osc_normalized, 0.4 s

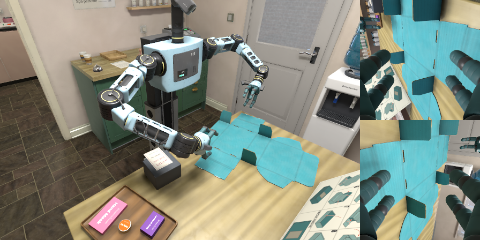R 443 -214 120, -12 84 -52, -7 52 85, 70, tips 19 -43 132, 19 43 131, -19 43 131, -19 -43 131. L 382 234 121, 11 -85 -52, -7 52 -85, 70, tips 18 43 131, 19 -43 131, -19 -43 131, -19 43 131. Base. Camera 812 -763 663, -58 60 -55, 72 70 -1

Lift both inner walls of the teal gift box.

[0.186, -0.169, -0.337, 0.000, 0.000, 0.000, -0.26, 0.000, 0.000, 0.000, 0.000, 0.000, 0.000, 0.000, 0.000, 0.000, 0.000, 0.000, 0.000, 0.129, 0.223, -0.343, 0.000, 0.000, 0.000, -0.26, 0.000, 0.000, 0.000, 0.000, 0.000, 0.000, 0.000, 0.000, 0.000, 0.000, 0.000, 0.000, 0.000, 0.000, 0.000]
